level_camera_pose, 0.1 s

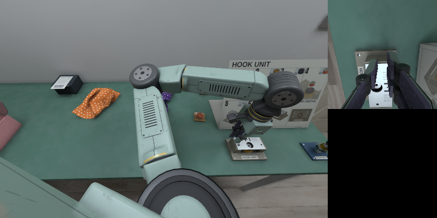R 287 453 237, 0 100 0, 2 0 100, 14. Base. Head 22 50. Camera 1323, 0 77 64, 100 0 0
R572613309500600500502500600014 B500500500 E500500

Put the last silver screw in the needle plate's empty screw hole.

R565613317500600500476500597014
